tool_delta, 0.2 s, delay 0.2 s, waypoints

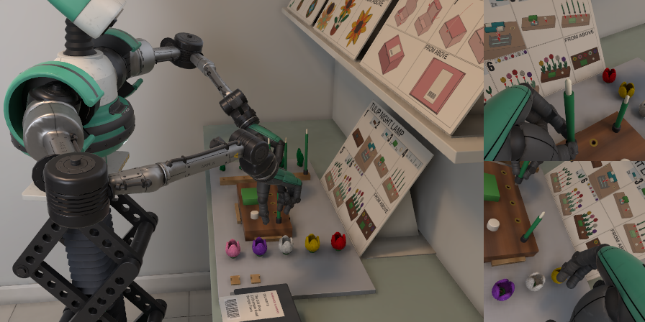R 59 568 998, 0 100 0, 65 0 76, 47, tips 15 16 125, 24 77 125, 6 78 126, -10 40 66, -21 39 59. L 60 587 1251, -5 85 -52, -100 0 9, 0, tips 15 -36 124, 16 -55 126, 7 -46 63, -10 -42 56, -22 -42 51. Base. Camera 723, -1 40 91, 100 2 0

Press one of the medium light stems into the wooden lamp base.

R500500500500500500501t501500500i500500500m500501500r500500500l500501499 L522483540500500500501t502489496i502512496m500501501r500501501l500500500 B500500500
